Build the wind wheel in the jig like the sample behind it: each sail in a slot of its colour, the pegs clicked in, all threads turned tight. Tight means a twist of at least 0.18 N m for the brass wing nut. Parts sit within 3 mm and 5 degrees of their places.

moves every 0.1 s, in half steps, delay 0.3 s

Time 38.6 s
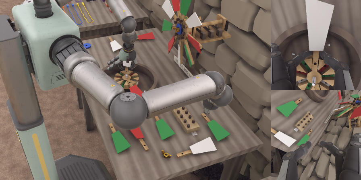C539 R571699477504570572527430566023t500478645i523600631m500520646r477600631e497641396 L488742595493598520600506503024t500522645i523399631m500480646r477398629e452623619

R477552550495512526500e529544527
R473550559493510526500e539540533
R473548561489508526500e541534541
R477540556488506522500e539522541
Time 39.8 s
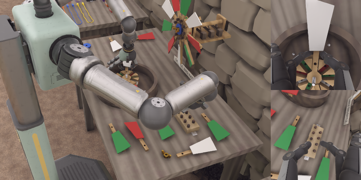C539 R559729507483582555567469567023t500478645i523600631m500520646r477600631e518655418 L488742595493598520600506503024t500522645i523399631m500480646r477398629e452623619

R504500508478504498500e523472542
R508496502478506496500e525466539
R512492496478508494500e517464536
R514488494478508492500e517462534
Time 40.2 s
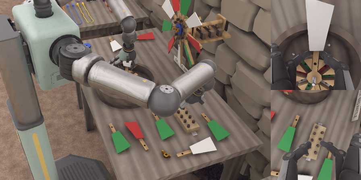C539 R558731510483589542570480569023t500478645i523600631m500520646r477600631e522651424 L488742595493598520600506503024t500522645i523399631m500480646r477398629e452623619

R514488490478506492500e515468534
R518484486480506490500e511462534
R518484482482508490500e507466528
R518480484484508490500e506468524
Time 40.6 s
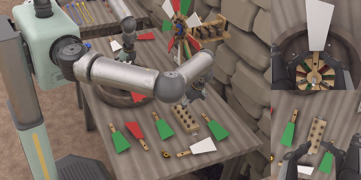C539 R562730509489595528573489568023t500478645i523600631m500520646r477600631e526643431 L488742594493598520600506503024t500522645i523399631m500480646r477398629e452623619

R516482484486508492500e506472524
R516482484488506492500e504472522
R514484486488506492500e504480520
R512484488490504492500e502480516
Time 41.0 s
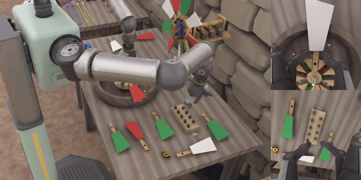C539 R567727505498599514576492564023t500478645i523600631m500520646r477600631e528634437 L488742594493598520600506503024t500522645i523399631m500480646r477398629e452623619

R508486490492504494500
R504490492
R502494494498502498500
hold
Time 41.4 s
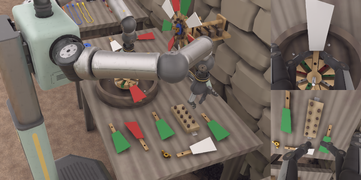C539 R571724502504600506578493562023t500478645i523600631m500520646r477600631e528629439 L488742595493598520600506503024t500522645i523399631m500480646r477398629e452623619

hold
hold
hold
hold
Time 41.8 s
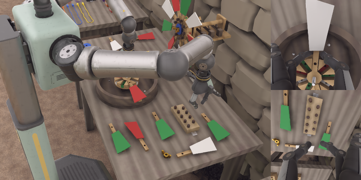C539 R572723501505600505579493561023t500478645i523600631m500520646r477600631e527629439 L488742594493598520600506503024t500522645i523399631m500480646r477398629e452623619

R496496504
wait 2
R500500502 L498494500
R510510506498506500500 L498466500
R524526512498512500500 L494440508
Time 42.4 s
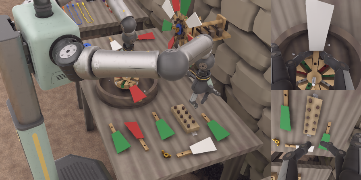C539 R572723501505600505579493561023t500478645i523600631m500520646r477600631e528629440 L488742594493598520600506503024t500522645i523399631m500480646r477398629e452623619

R542554521498518502500 L477446550496502500500
R553578527498522502500e526540583 L460468593490506500500e416494584
R557588531498524500500e522550590 L452482617488508500500e398514598
R553582529498522500500e516558588 L450486623490508502500e396522588
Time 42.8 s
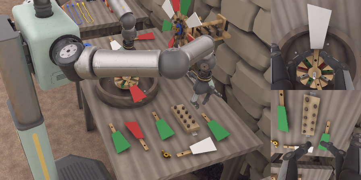C539 R575726503505600504582494557023t500478645i523600631m500520646r477600631e529630444 L488736595493598520600506503024t500522645i523399631m500480646r477398629e450618620

R538566517498516500500e511552572 L448486619490506502500
R520546506500510498500 L450484615490506502500e403518556
R506522500 L450484615490508500500e407522546
R500504498 L450486615490508502500e419518534
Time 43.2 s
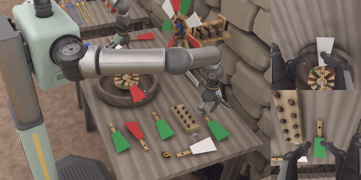C539 R587744509503600501590497543023t500478645i523600631m500520646r477600631e534641462 L479731618494599513600506497024t500522645i523399631m500480646r477398629e429619638

L452488613492506502500
L456490605492506502500
L466494579494506502500
L479498554
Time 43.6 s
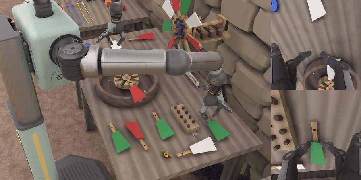C539 R590750510504600501592496539023t500478645i523600631m500520646r477600631e534645467 L469728643494600505599506491024t500522645i523399631m500480646r477398629e407622649

L489498526500502500500
hold
hold
hold
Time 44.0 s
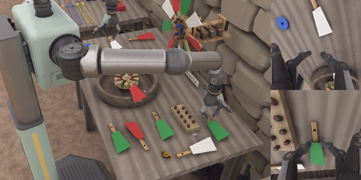C539 R590750510504600501592496539023t500478645i523600631m500520646r477600631e534645467 L461727662493600501599507487024t500522645i523399631m500480646r477398629e399624651

hold
R498500498
R498500496
R500500496 L500498496
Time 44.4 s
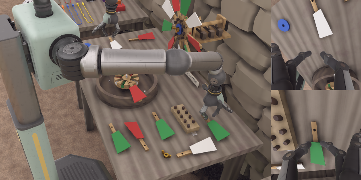C539 R590750510504600501592496539023t500478645i523600631m500520646r477600631e534645466 L461727663493600501599507487024t500522645i523399631m500480646r477398629e399624651

R500500496
hold
hold
hold
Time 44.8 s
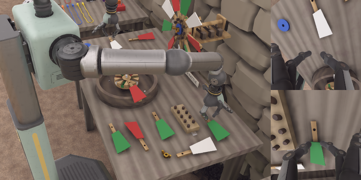C539 R590751509504600501592496539023t500478645i523600631m500520646r477600631e534645467 L461726662493600501599507487024t500522645i523399631m500480646r477398629e399624651

R496516502
R496536506t500502500i500502498m500499500r500502498
R496538504t500506500m500496500
R496526500
R496514498t500506500i500503497m500496500r500503497
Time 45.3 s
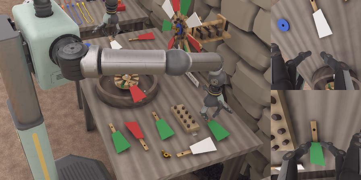C539 R590753510504600501592496539023t500478645i523600631m500520646r477600631e534648468 L461726662493600501599507487024t500522645i523399631m500480646r477398629e399624651

Rt500505500m500496500
Rt500505500m500496500
Rt500506498i500503497m500492497r500503497
Rt500517492i500501499m500474487r500501499
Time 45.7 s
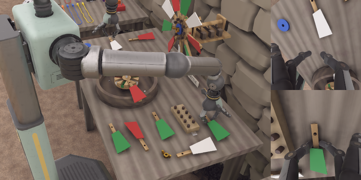C539 R590758510504600501592496539015t500483645i523599632m500516646r477599632e534650469 L461726663493600501599507487024t500522645i523399631m500480646r477398629e399624651

Rt500528484i500498502m500461474r500498502
Rt500530482i500495504m500458470r500495504
R500498498t500530482i500494504m500457470r500494504
R498480498t500529483i500494504r500494504
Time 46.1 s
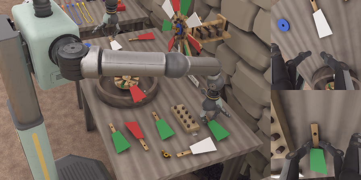C539 R590758510504600501592496539010t500486644i523598633m500513646r477598633e534650469 L461727663493600501599507487024t500522645i523399631m500480646r477398629e399624651

R498456498i500494504r500494504
R498444498i500493504r500493504
R496450498
R498468500i500495503r500495503
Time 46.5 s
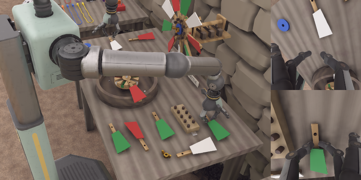C539 R590757510504600501592496539009t500487644i523591638m500513646r477592638e534649469 L461727663493600501599507487024t500522645i523399631m500480646r477398629e399624651

Ri500495503r500495503
hold
hold
R476488512500482500500
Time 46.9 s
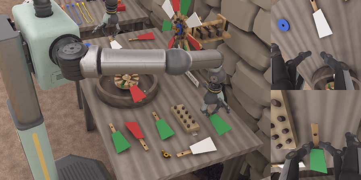C539 R590747510504600501592496539009t500487644i523585642m500513646r477585642e534644466 L461726662493600501599507487024t500522645i523399631m500480646r477398629e399624651

R449478531500460500500e498474498
R425472551500436500500e498466500
R407474564500420500500e498466508
R399476570500412500500e496464516 Le508506500
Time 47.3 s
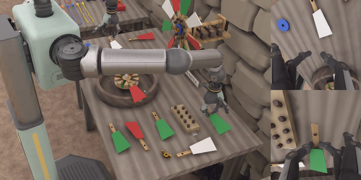C539 R588747511504600501590496544009t500487644i523581644m500513646r477581644e534643465 L461727662493600501599507487024t500522645i523399631m500480646r477398629e399624651

R395478572500410500500e495466526
R396476574500412500500e495470536
R395474572500410500500e493468546
R395476572500410500500e491468554
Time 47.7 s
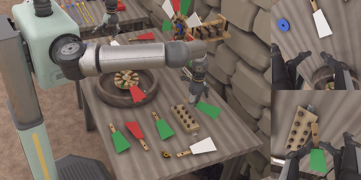C539 R569741525503600503552496585009t500487644i523581644m500513646r477581644e533635465 L461726662493600501599507487024t500522645i523399631m500480646r477398629e399624651

R395476572502410502500e489470562
R397476572502410502500
R397476572502410500500
R397476572502412500500
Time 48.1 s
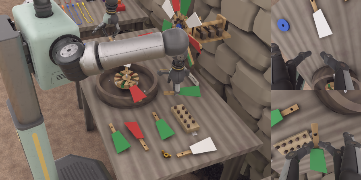C539 R547736540501600505487496599009t500487644i523581644m500513646r477581644e532627473 L461727663493600501599507487024t500522645i523399631m500480646r477398629e399625651

R397476572500412502500e470476583
R395476572500410502500e460470591
R395476572502410502500e452472591
R397476572502410502500e446476589
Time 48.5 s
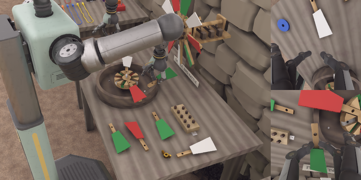C539 R524732556497600505428495569009t500487644i523581644m500513646r477581644e528621488 L461727663493600501599507487024t500522645i523399631m500480646r477398629e399624651

R397476572502410502500e438478589
R397478570502410500500
R399488568502414502500
R411522560502424502500
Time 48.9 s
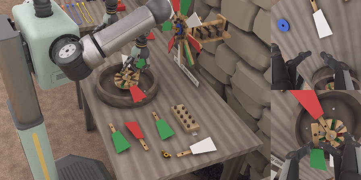C539 R501727573493600502400493507009t500487644i523581644m500513646r477581644e518615508 L461727663493600501599507487024t500522645i523399631m500480646r477398629e399624651

R431558547502440500500e453550573
R459566525500464500500e483570550
R488554506e506564522
R500530496e510538506
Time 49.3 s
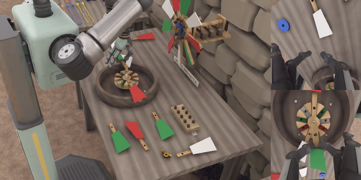C539 R478728589493600498419493441009t500487644i523581644m500513646r477581644e500617530 L461727663493600501599507487024t500522645i523399631m500480646r477398629e399624651

R500508494502500500500
hold
hold
hold
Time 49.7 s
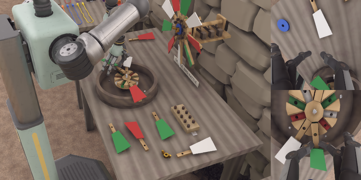C539 R475738591493600497426492434009t500487644i523581644m500513646r477581644e501625533 L462727663493600501599507487024t500522645i523399631m500480646r477398629e399624651

hold
R502498498m500457469
R504496496
hold
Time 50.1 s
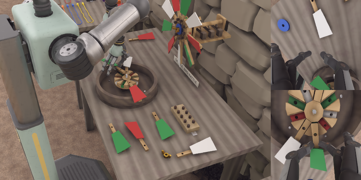C539 R474738591493600497426493433009t500487644i523581644m500513646r477581644e501625533 L461727663493600501599507487024t500522645i523399631m500480646r477398629e399624651

hold
hold
R496506496506500504500
R494512494512502508500
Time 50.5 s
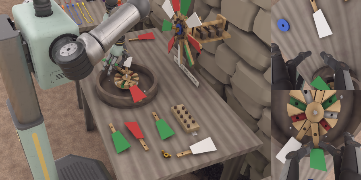C539 R475738591493600497426493433009t500487644i523581644m500513646r477581644e501625532 L461727663493600501599507487024t500522645i523399631m500480646r477398629e399624651

R496514492510502508500
R500514494506500504500t500522489m500465479
R500514496t500508497m500487495
R500510496t500499500m500500501
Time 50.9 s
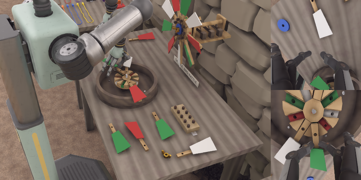C539 R474740591488599502425493434009t500487644i523581644m500513646r477581644e506627529 L461727663493600501599507487024t500522645i523399631m500480646r477398629e399624651

R500506496m500501500
hold
Rt500499500m500500499
Rt500497499m500501499
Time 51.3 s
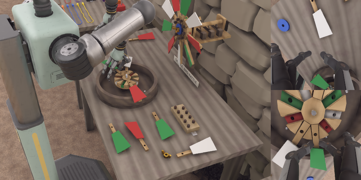C539 R474742591488599503426493433013t500485644i523581644m500516647r477581644e507629529 L461727663493600501599507487024t500522645i523399631m500480646r477398629e399624651

Rt500496499m500503499
Rt500497500
Ri500506497m500502500r500506497
Rt500498501i500512493m500501501r500512493
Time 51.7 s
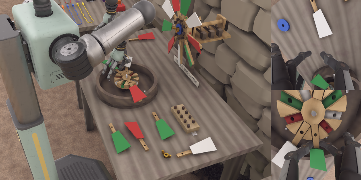C539 R475743590488599503426493433016t500483644i523581644m500517646r477581644e507629529 L461727663493600501599507487024t500522645i523399631m500480646r477398629e399624651

Rt500498501i500512493r500512493
Rt500498501i500508494m500501501r500508494
R500480498i500505496r500505496
R500448498t500498500i500505496r500505496
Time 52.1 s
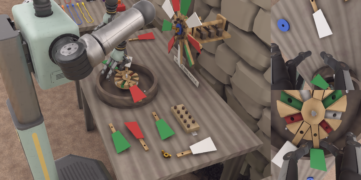C539 R475743590488599503426493433021t500481644i523589640m500519646r477589640e507629529 L461727663493600501599507487024t500522645i523399631m500480646r477398629e399624651

R512434478500502500500i500512490r500512490
R531440445498506498500t500499500i500511491r500511491
R552460417498510498500i500508493r500508493e541458429
R564484403498512498500i500503497r500503497
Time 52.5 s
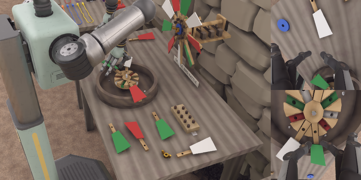C539 R476734589488599504425493434023t500479645i523595635m500520647r477595635e508623526 L461727663493600501599507487024t500522645i523399631m500480646r477398629e399624651

R568500397498514498500
R566506397496514498500
R566506397496514496500e536492417
R566506397496512496500e530490415
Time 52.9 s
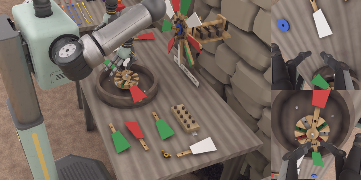C539 R487729572490599503421494439024t500478645i523602630m500520647r477602629e515617513 L461727662493600501599507487024t500522645i523399631m500480646r477398629e399624651

R566504397496512498500e526494410
R566506395496514498500e528510401
R566506397496514496500e530532391
R566508397496512496500e524542386
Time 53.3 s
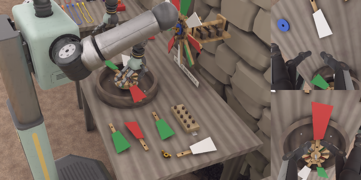C539 R501731550493600502415495448024t500478645i523602629m500520647r477602629e524615493 L461727663493600501599507487024t500522645i523399631m500480646r477398629e399624651

R566512397496512498500e516550384
R564520397496514498500e506548394
R556538411496512498500e502558418
R541564435496508498500e505564448
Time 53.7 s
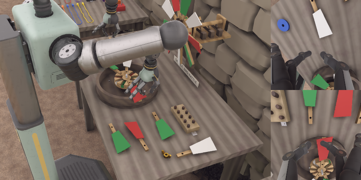C539 R516733528495600501410495457024t500478645i523602629m500520647r477602629e530620469 L461727663493600501599507487024t500522645i523399631m500480646r477398629e399624651

R527572459498506498500e505566474
R512560482e504554496
R502538494
R498514500500500498500
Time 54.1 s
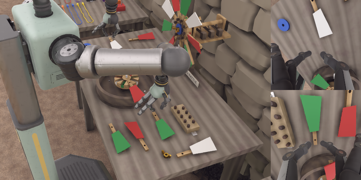C539 R528745511495600499407495465024t500478645i523602629m500520647r477602629e531636448 L461726662493600501599507487024t500522645i523399631m500480646r477398629e399624651

hold
hold
hold
hold
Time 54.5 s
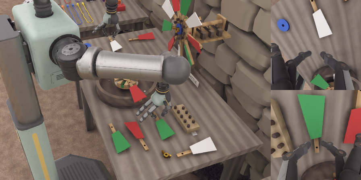C539 R528750510496600498406496465024t500478645i523602629m500520647r477602629e532640448 L461726662493600501599507487024t500522645i523399631m500480646r477398629e399624651

hold
R498498500
hold
R498498500
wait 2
R496518502
R494536504t500501500m500498500
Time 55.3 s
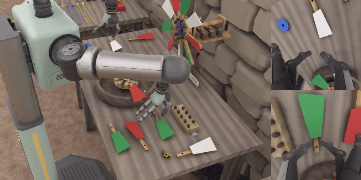C539 R528750511496600498406496465024t500478645i523602629m500520647r477602629e532640448 L461727662493600501599507487024t500522645i523399631m500480646r477398629e399624651

R494538502t500505500m500495500
R498528500m500495500
R498514498t500504500m500495500
Rt500504500m500494500
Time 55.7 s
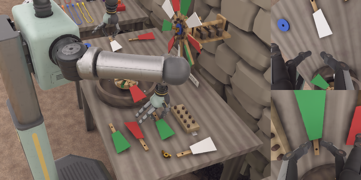C539 R527756511496600498406496465021t500480645i523602629m500518647r477602629e532644451 L461727663493600501599507487024t500522645i523399631m500480646r477398629e399624651

Rt500504501m500494500
Rt500505498i500499501m500491496r500499501
Rt500517492i500495504m500474486r500495504
Rt500528484i500494505m500460472r500494505
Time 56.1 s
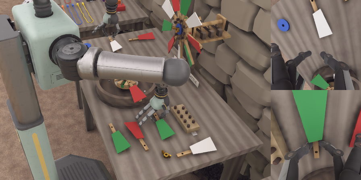C539 R528758512496600499406496465013t500483645i523602629m500514647r477602629e532645451 L461726662493600501599507487024t500522645i523399631m500480646r477398629e399624651

Rt500530482i500494505m500458469r500494505
R498496498t500530482i500494505m500457468r500494505
R498478498t500529483i500493505r500493505
R498456498i500493505r500493505
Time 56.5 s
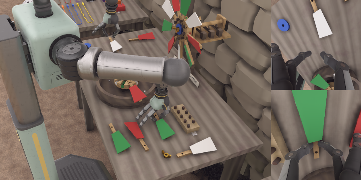C539 R528758512496600499406496465009t500485644i523598633m500512646r477598633e532645451 L461727663493600501599507487024t500522645i523399631m500480646r477398629e399624651

R500446498i500493504r500493504
R498450500i500493504r500493504
R498470500i500493504r500493504
Ri500493504r500493504
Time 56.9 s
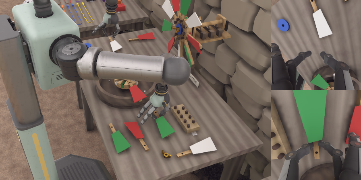C539 R527752511496600499406496465008t500486643i523590639m500512646r477590639e532642450 L461727663493600501599507487024t500522645i523399631m500480646r477398629e399624651

R500498498
hold
R498494498
R498470500e498480504
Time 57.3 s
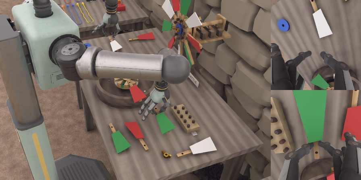C539 R527747511496600499406496465008t500486643i523581644m500512646r477581644e532639448 L461727663493600501599507487024t500522645i523399631m500480646r477398629e399624651

R494440504500502500500
R476418522500510500500
R455412541498518500500
R433440565496528502500
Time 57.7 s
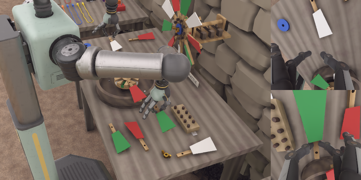C539 R527740512496600499406496465008t500486643i523580644m500512646r477580644e531635447 L461727662493600501599507487024t500522645i523399631m500480646r477398629e399625651

R414474582496536502500e512482600
R406496588498538504500e508494612
R406504590498540504500e502508618
R406508586498540504500e496516616
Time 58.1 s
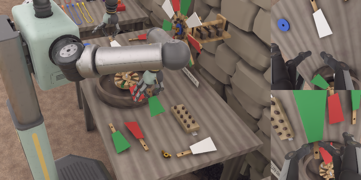C539 R516728522495600498402495481008t500486643i523580644m500512646r477580644e531630454 L461726662493600501599507487024t500522645i523399631m500480646r477398629e399625651

R406508586500538504500e488518612
R410514580500536504500e482524604
R421522572500534502500e478532596
R449532547500524502500e485532562
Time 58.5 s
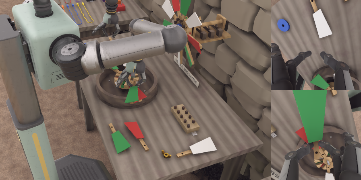C539 R493729545492600498401492514008t500486643i523580644m500512646r477580644e531631486 L461727663493600501599507487024t500522645i523399631m500480646r477398629e399624651

R476538520500512502500
R492526504
R498506498502500500500
R500498496
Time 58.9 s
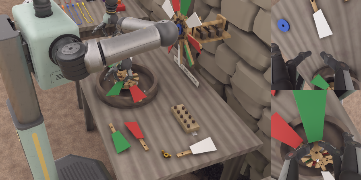C539 R481736556490599498406491532008t500486643i523580644m500512646r477580644e527638501 L461727663493600501599507487024t500522645i523399631m500480646r477398629e399625651

hold
R500500498
R502506498500500498500
R502514498498500498500
